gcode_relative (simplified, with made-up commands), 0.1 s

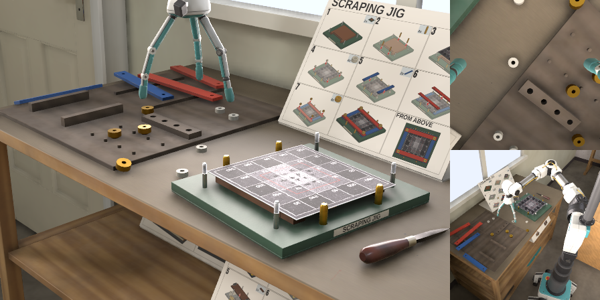R 553 -221 118, 0 0 -100, 11 99 0, 175, tips 0 -96 200, 84 48 200, -83 48 200. Base. Camera -566 -989 508, 79 49 -36, 52 -85 0

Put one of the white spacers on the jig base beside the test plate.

G91 G1 X0.0 Y-1.7 Z-0.4 A0.2 B0.0 C0.0 S174.9
M100 (base) -0.1 -0.8 0.0
